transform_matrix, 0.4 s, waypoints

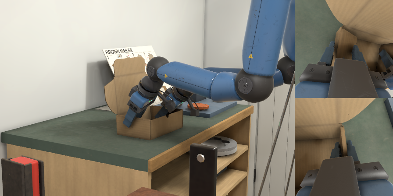R 553 -106 33, 68 -18 -71, -4 -98 21, 21. L 555 93 59, 55 -22 -80, -5 -97 23, 50. Base. Camera -188 1291 371, 49 -86 -17, -87 -50 1
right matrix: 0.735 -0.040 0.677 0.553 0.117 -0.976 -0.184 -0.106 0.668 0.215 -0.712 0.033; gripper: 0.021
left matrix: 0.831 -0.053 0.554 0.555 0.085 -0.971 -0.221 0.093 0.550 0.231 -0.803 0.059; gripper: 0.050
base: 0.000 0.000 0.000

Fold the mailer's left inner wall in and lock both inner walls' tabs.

right matrix: 0.739 -0.043 0.672 0.552 0.126 -0.972 -0.200 -0.109 0.662 0.233 -0.713 0.022; gripper: 0.016
left matrix: 0.775 -0.058 0.629 0.569 -0.059 -0.998 -0.019 0.096 0.629 -0.022 -0.777 0.036; gripper: 0.034
base: 0.001 0.000 -0.001
